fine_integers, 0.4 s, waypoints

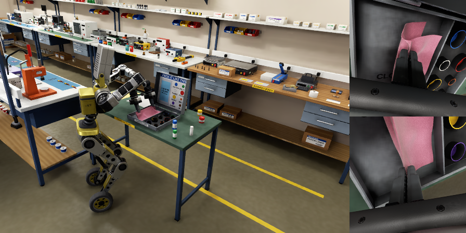R 345 -9 73, 20 -34 -92, 46 -79 39, 2. L 503 84 72, 20 -34 -92, 46 -80 39, 2. Base. Camera -161 -1948 1019, 36 82 -44, 92 -38 5
34471,-912,7342,26551,7187,1450,227,50319,8443,7224,26554,7184,1523,243,0,0,0

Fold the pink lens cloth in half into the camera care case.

33046,1583,4817,25570,6905,1867,66,48926,10843,4679,25588,6875,1811,151,-1,1,1
